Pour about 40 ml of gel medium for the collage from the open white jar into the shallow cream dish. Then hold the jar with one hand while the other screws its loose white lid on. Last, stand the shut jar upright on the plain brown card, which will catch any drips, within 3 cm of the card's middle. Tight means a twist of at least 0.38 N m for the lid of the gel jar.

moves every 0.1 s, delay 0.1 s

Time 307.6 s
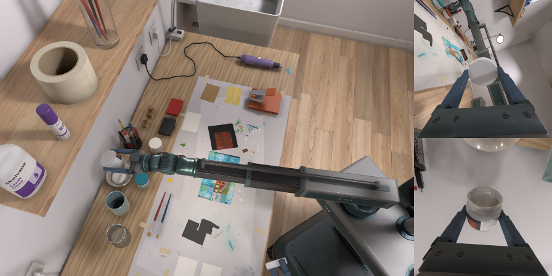C561 R404769373403517514486500401066e490758361 L555758282473500596525403507065e596758230

R499508500499500496500
R503462500502500516500
R504487500501500505500
R500532499498500484500
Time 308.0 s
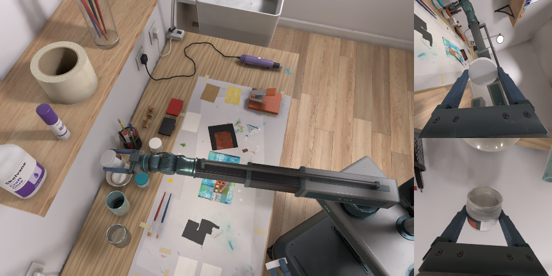C561 R404770374403518514486500401066e490758361 L555758282473500596525403507065e596758230

R499508499499500496500
R503461500502500517500
R505480500501500508500
R501527500498500486500
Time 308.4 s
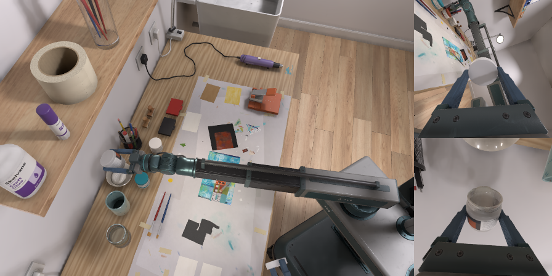C561 R404768373402516514486499401066e490758361 L555758282473500596525403507065e596758230

R499535500498500483500
R501516499
R502502499500500498500
hold
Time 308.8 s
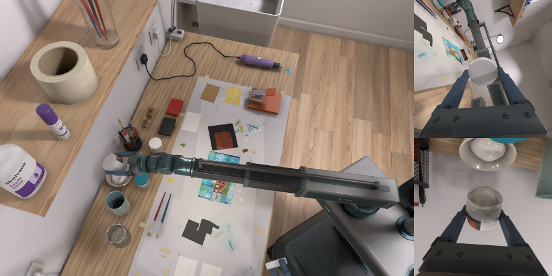C561 R403778373406531513486500401066e488758361 L554758282473500596525403507065e596758230

R501497500
hold
hold
R501493500500500502500
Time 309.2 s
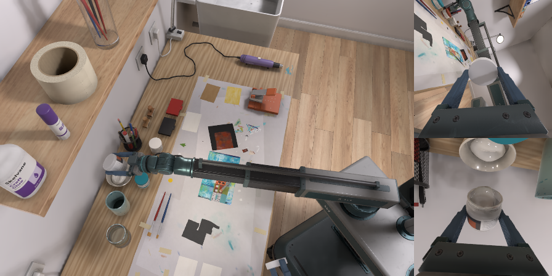C561 R403778373406531513486500401066e488758361 L554758282473500596525403507065e596758230

R502468500502500514500
R504451500503500522500
R502490500501500503500
R499535500498500483500
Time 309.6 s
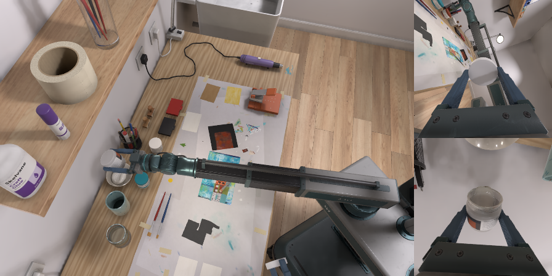C561 R404769374402517514486500401066e490758361 L555758282473500596525403507065e596758230

R499509499499500495500
R504463499502500516500
R504487499501500505500
R500532500498500484500
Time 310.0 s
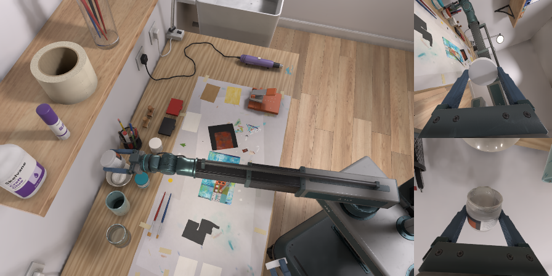C561 R404769373403518514486500401066e490758361 L555758282473500596525403507065e596758230

R499508500499500496500
R503462500502500517500
R504486500501500505500
R500532500498500484500
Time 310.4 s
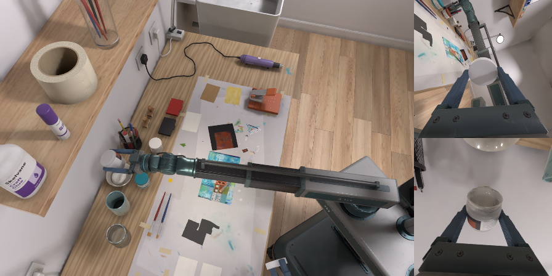C561 R404769373403517514486500401066e490758361 L555758282473500596525403507065e596758230

R499508500499500496500
R503463499502500516500
R504487499501500505500
R500532499498500484500
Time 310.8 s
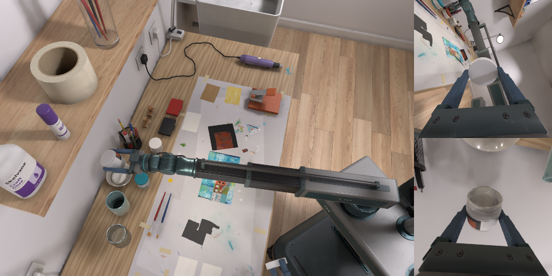C561 R404769373403518514486500401066e490758361 L555758282473500596525403507065e596758230

R500508500499500496500
R504462500502500516500
R504486500501500505500
R500532499498499484500
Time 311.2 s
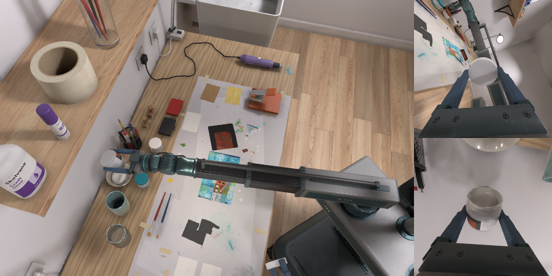C561 R404769374403517514486500401066e490758361 L555758282473500596525403507065e596758230

R499508499499499496500
R503462500502500516500
R504487500501500505500
R500532499498500484500
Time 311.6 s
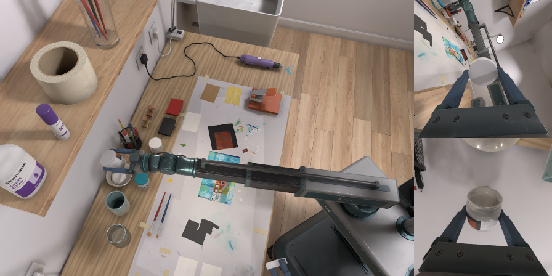C561 R404769373402517514486500401066e490758361 L555758282473500596525403507065e596758230

R499508500500500496500
R503462500502500516500
R504487500501500505500
R500532500498500484500
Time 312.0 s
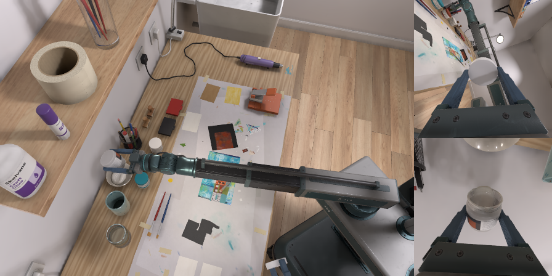C561 R404769374402517514486500401066e490758361 L555758282473500596525403507065e596758230

R499508499499500496500
R504462499502500517500
R504487499501500505500
R500532500498500484500
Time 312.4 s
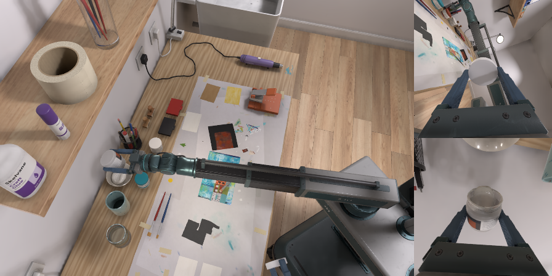C561 R404769373402517514486500401066e490758361 L555758282473500596525403507065e596758230

R499508500499500496500
R504462500502500516500
R504487500501500505500
R500532500498500484500
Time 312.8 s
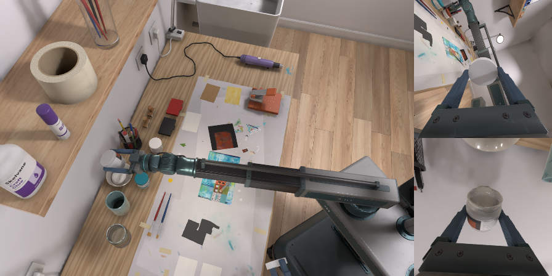C561 R404769373402517514486500401066e490758361 L555758282473500596525403507065e596758230

R499508500499500496500
R503462499502500516500
R504487499501500505500
R500532499498500484500
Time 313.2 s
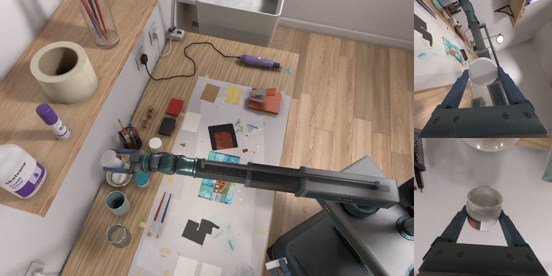C561 R404770373403518514486500401066e490758361 L555758282473500596525403507065e596758230

R499508500500500496500
R503462500502500516500
R504487500500500505500
R500532500498500484500
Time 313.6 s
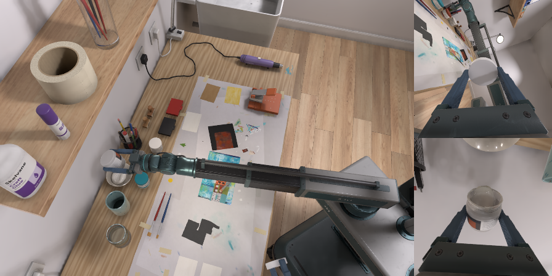C561 R404770373403518514486499401066e490758361 L555758282473500596525403507065e596758230

R500508500500500496500
R504462499502500517500
R504486499500500505500
R500532500498500484500
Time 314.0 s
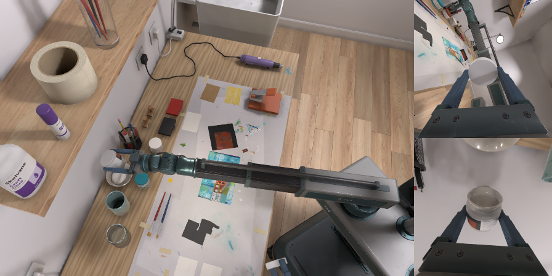C561 R404769373402517514486499401066e490758361 L555758282473500596525403507065e596758230

R499508500500500495500
R503463500502500516500
R504487499501500505500
R500532500498500484500
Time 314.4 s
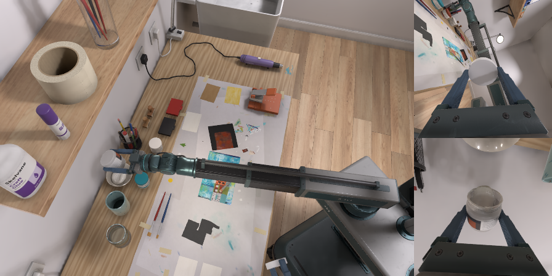C561 R404770373403518514486500401066e490758361 L555758282473500596525403507065e596758230

R499508500499500496500
R503462500502500517500
R504486499501500505500
R500532499498500484500
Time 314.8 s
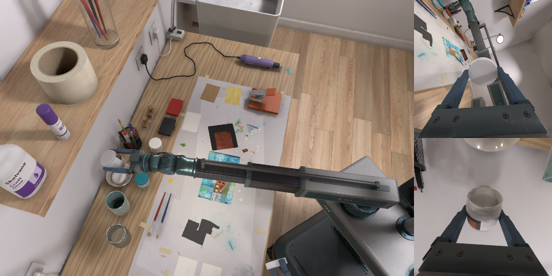C561 R404769373403517514486500401066e490758361 L555758282473500596525403507065e596758230

R499508500499500496500
R504461500502500517500
R505481500501500508500
R501527499498500486500
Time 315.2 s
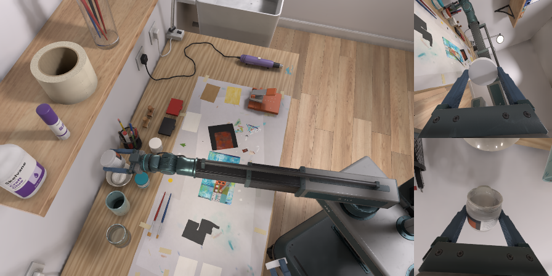C561 R404769373402516514486499401066e491758361 L555758282473500596525403507065e596758230

R498535500498500483500
R500516499
R502502500500500498500
hold
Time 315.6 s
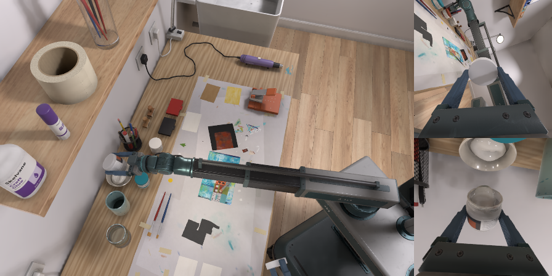C561 R403778373406531514486500401066e487758361 L554758282473500596525403507065e596758230

hold
hold
hold
hold
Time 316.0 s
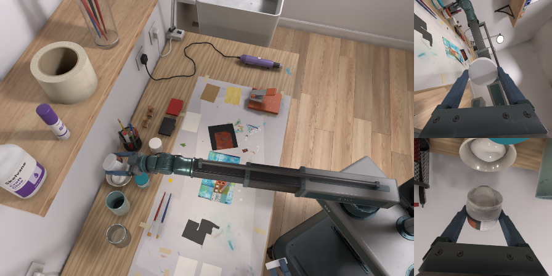C561 R403778374406531514486500401066e487758361 L554758282473500596525403507065e596758230

R502492499500500503500
R502467499502500514500
R503451500503500522500
R502491500501500503500
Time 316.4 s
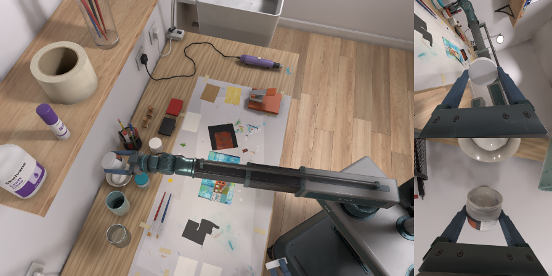C561 R403768373402515514486500401066e490758361 L554758282473500596525403507065e596758230

R500535500498500482500
R500509499499500495500
R503463500502500516500
R504487500501500505500
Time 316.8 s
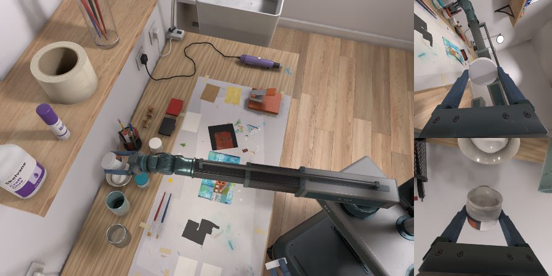C561 R403769373402517514486500401066e490758361 L554758282473500596525403507065e596758230

R500532500498500484500
R499508499499500496500
R503462499502500517500
R504486500501500505500
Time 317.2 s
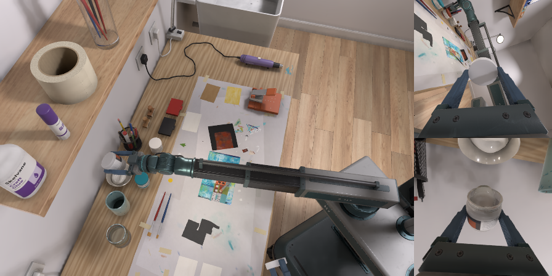C561 R403769373402517514486500401066e490758361 L554758282473500596525403507065e596758230

R500532500498500484500
R499508500499500495500
R503463499502500516500
R504487499501500505500
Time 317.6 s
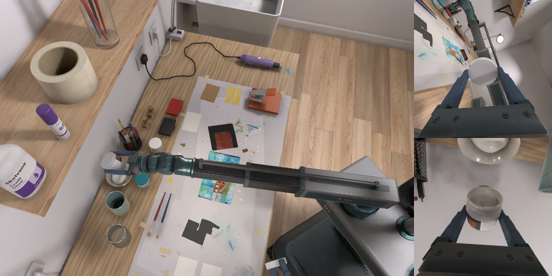C561 R403769373402517514486500401066e490758361 L554758282473500596525403507065e596758230

R500532500498499484500
R499508500499499496500
R503462500502500517500
R504486499501500505500
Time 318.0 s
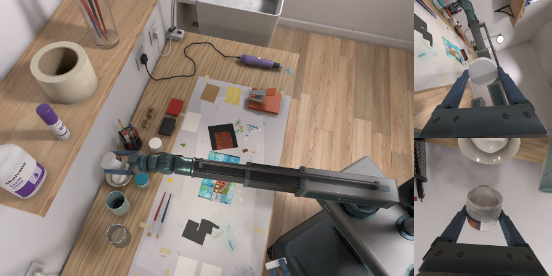C561 R403769374402517514486500401066e490758361 L554758282473500596525403507065e596758230

R500532499498500484500
R500508500499500496500
R504463500502500516500
R504487500501500505500
